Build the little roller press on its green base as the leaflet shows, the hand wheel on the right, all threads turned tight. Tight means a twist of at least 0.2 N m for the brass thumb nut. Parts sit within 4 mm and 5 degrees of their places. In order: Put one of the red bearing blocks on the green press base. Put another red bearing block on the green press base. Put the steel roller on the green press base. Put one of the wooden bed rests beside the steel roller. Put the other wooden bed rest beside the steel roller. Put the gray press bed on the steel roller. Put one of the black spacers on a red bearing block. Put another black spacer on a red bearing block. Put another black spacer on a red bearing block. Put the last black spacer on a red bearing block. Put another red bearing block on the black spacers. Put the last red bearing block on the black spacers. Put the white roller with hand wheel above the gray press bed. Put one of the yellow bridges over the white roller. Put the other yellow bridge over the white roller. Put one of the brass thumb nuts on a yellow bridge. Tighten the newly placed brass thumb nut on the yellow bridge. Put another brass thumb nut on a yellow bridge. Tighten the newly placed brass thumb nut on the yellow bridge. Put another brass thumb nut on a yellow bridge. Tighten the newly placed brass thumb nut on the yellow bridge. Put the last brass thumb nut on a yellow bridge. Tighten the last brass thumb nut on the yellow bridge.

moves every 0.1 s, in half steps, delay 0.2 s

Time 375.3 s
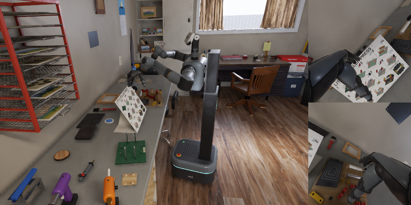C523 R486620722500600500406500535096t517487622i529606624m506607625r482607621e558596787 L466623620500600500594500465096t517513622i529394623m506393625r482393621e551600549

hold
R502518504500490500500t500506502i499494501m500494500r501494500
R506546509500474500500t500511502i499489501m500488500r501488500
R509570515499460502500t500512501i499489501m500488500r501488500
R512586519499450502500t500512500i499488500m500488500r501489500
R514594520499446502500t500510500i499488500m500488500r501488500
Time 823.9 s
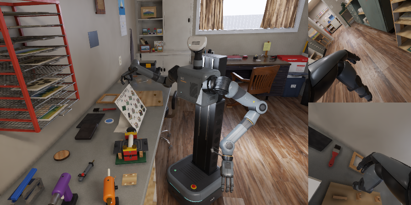C523 R436648709499600502406498534038t516519624i526574625m506574625r487540566e538645691 L601733470500600500518500598096t517513622i529394623m506393625r482393621e670642540

R581542589498514499500
R583544586501514498500
R588546582501514498500
R591548577498514499500
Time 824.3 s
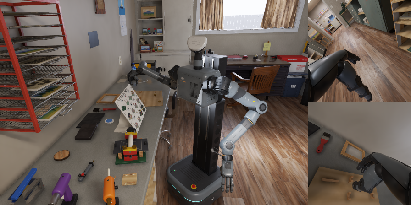C523 R452656727499600501410499543038t516519624i526574625m506574625r487540566e552649688 L601733470500600500518500598096t517513622i529394623m506393625r482393621e670642540

R593550571498514499500e548520471
R595552567500514500500e545518469
R596554561501512498500e548512471
R598554555501512498500
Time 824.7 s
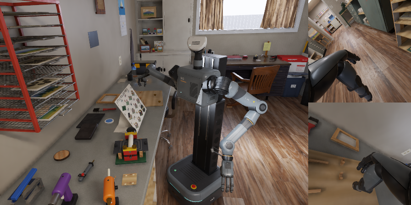C523 R473667743499600500415499552038t516519624i526574625m506574625r487540566e563653682 L601733470500600500518500598096t517513622i529394623m506393625r482393621e670642540

R590550545500512500500
R577546535500510500500
R558542524501506498500
R543536514501504498500
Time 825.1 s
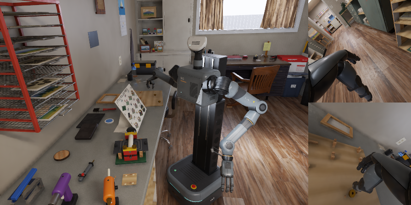C523 R493678754500600501420499560038t516519624i526574625m506574625r487540566e572654676 L601733470500600500518500598096t517513622i529394623m506393625r482393621e670642540

R524520507
hold
hold
R498500499
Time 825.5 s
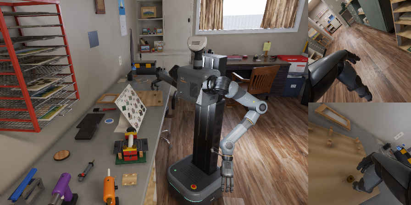C523 R501684757500600501421499561038t516519624i526574625m506574625r487540566e575655674 L601733470500600500518500598096t517513622i529394623m506393625r482393621e670642540

hold
hold
R498500499
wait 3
R496522500500488500500
R491544499498478499500
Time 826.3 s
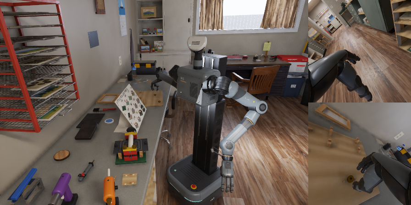C523 R501684757500600501421500561038t516519624i526574625m506574625r487540566e574655674 L601733470500600500518500598096t517513622i529394623m506393625r482393621e670642540

R494548499498478499500
R498544499500482500500
R500538500500488500500
R500528500
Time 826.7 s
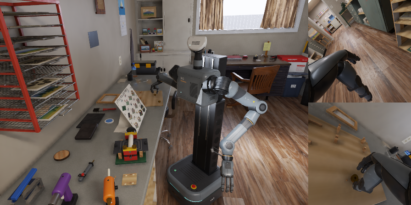C523 R499694757501600500412501548038t516519624i526574625m506574625r487540566e573655675 L601733470500600500518500598096t517513622i529394623m506393625r482393621e670642540

R500516500
hold
hold
R500500500500502500500t500503500i500496500m500497500
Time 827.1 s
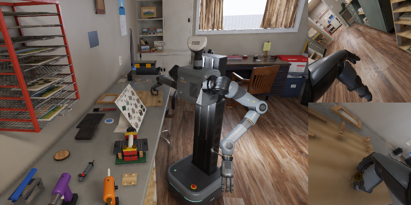C523 R499698757501600500411500546038t516519624i526574625m506574625r487540566e573655675 L601733469500600500518500598096t517513622i529394623m506393625r482393621e670642540

Rt500505500i499494500m500495500
Rt500505500m500495500
Rt500505500i499494500m500495500
Rt500504500i499494500m500495500
Rt500504500i499493500m500495500
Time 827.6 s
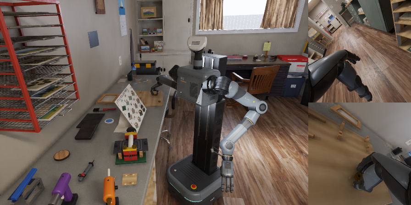C523 R499698757500600500412500547029t517524624i526569625m506569625r487540566e573656675 L601733470500600500518500598096t517513622i529394623m506393625r482393621e670642540

Rt500504500i499492499m500495500
Rt501500500i499492499m500495500
Rt500499500i500497499m500495500
Rt501507499i500495499m500498499
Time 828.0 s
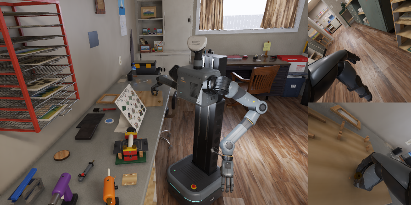C523 R499698757500600500412500547020t516526624i525563625m506563625r487540566e573656675 L601733470500600500518500598096t517513622i529394623m506393625r482393621e670642540

Rt502520495i499491497m500495497r500500498
Rt503529490i499486495m500491495r500500497
R500500500t503530489i499484494m500488495
R500498500t503529489i499483494m500487495r500500497
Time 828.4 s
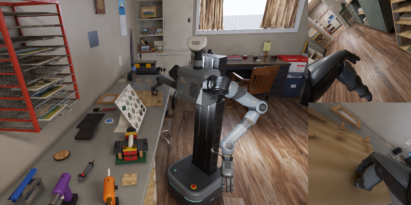C523 R499698757501600500412500547018t517528624i525563625m506561624r487540565e573656675 L601733470500600500518500598096t517513622i529394623m506393625r482393621e670642540

R500490500m500487494r500500497
R500482500i499482494
R500472500r500500497
R500466500
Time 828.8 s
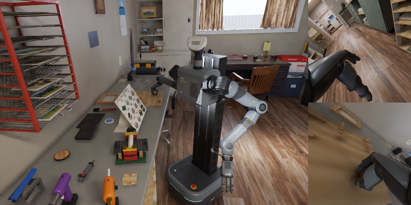C523 R499696757501600500412500547016t516529623i525563625m506561625r487540562e573655675 L601733470500600500518500598096t517513622i529394623m506393625r482393621e670642540

R500460500t504524491i499485494m500489495r500501497
R500458500
R500474500r500501498
R500490500t503525492i499485495r500501499
